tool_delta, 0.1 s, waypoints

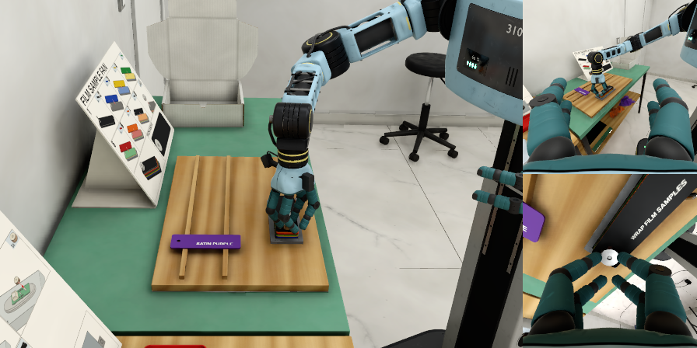R 86 656 986, 5 100 -6, 77 0 64, 19, tips 19 -18 131, 19 17 131, -19 10 130, -19 -12 129. L 380 404 751, -63 7 77, 78 7 63, 112, tips 19 66 131, 19 -66 131, -19 -66 131, -19 66 131. Base. Camera 719, 2 48 88, 100 -3 0

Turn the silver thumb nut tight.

R503489500506500573481t500523488i500466480m500473483r500526484 L500500500500500500500 B499500500
